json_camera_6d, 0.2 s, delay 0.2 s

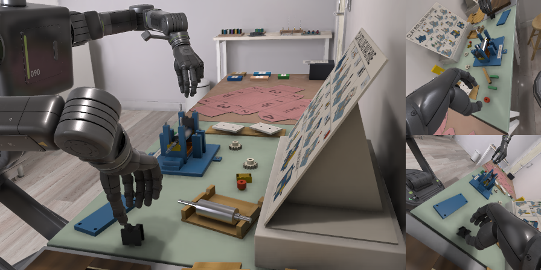R -127 124 648, 6 92 39, 17 -39 91, 33, tips 15 23 124, 21 71 125, 4 71 125, -13 72 122, -28 74 109. L -52 -137 1192, 5 94 35, -41 -30 86, 39, tips 15 -20 124, 24 -73 125, 6 -74 125, -10 -40 66, -22 -39 59. Base. Camera 402, -5 -94 -34
{"right": {"position": [-0.127, 0.124, 0.648], "rotation": [-0.985, -0.011, 0.175, 0.165, -0.391, 0.906], "gripper": 0.033, "thumb": [0.015, 0.023, 0.124], "index": [0.021, 0.071, 0.125], "middle": [0.004, 0.071, 0.125], "ring": [-0.013, 0.072, 0.122], "little": [-0.028, 0.074, 0.109]}, "left": {"position": [-0.052, -0.137, 1.192], "rotation": [-0.911, 0.183, -0.370, -0.410, -0.297, 0.862], "gripper": 0.039, "thumb": [0.015, -0.020, 0.124], "index": [0.024, -0.073, 0.125], "middle": [0.006, -0.074, 0.125], "ring": [-0.010, -0.040, 0.066], "little": [-0.022, -0.039, 0.059]}, "base": [0.000, 0.000, 0.000]}

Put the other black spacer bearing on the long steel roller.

{"right": {"position": [-0.125, 0.147, 0.657], "rotation": [-0.985, -0.011, 0.175, 0.165, -0.391, 0.905], "gripper": 0.033, "thumb": [0.015, 0.023, 0.124], "index": [0.021, 0.071, 0.125], "middle": [0.004, 0.071, 0.125], "ring": [-0.013, 0.072, 0.122], "little": [-0.028, 0.074, 0.109]}, "left": {"position": [-0.052, -0.137, 1.192], "rotation": [-0.911, 0.183, -0.371, -0.410, -0.296, 0.862], "gripper": 0.039, "thumb": [0.015, -0.020, 0.124], "index": [0.024, -0.073, 0.125], "middle": [0.007, -0.074, 0.125], "ring": [-0.010, -0.040, 0.066], "little": [-0.021, -0.039, 0.058]}, "base": [0.000, 0.000, 0.001]}
